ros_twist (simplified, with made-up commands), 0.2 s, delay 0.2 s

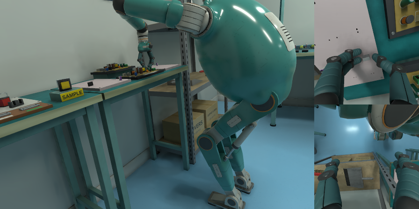R 221 -284 1037, -18 -1 -98, 0 100 -1, 126, tips 0 -75 146, 12 74 147, -12 74 147. L 524 62 833, 0 0 -100, 30 95 0, 24, tips 0 21 146, 12 -20 146, -12 -20 147. Base. Camera -328 1003 949, 62 -73 -29, -78 -62 -12

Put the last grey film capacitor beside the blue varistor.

right_twist: {linear: {x: 0.000, y: 0.000, z: 0.000}, angular: {x: 0.00, y: 0.00, z: 0.00}}
right_gripper: {position: 0.126}
right_thumb: {thumb_x: 0.000, thumb_y: 0.000, thumb_z: 0.000}
right_index: {index_x: 0.000, index_y: 0.000, index_z: 0.000}
right_middle: {middle_x: 0.000, middle_y: 0.000, middle_z: 0.000}
left_twist: {linear: {x: 0.000, y: 0.000, z: 0.000}, angular: {x: 0.00, y: 0.00, z: 0.00}}
left_gripper: {position: 0.018}
left_thumb: {thumb_x: 0.000, thumb_y: -0.039, thumb_z: 0.000}
left_index: {index_x: 0.000, index_y: -0.041, index_z: 0.005}
left_middle: {middle_x: 0.000, middle_y: 0.028, middle_z: 0.005}
cmd_vel: {linear: {x: 0.000, y: 0.000}, angular: {z: 0.00}}
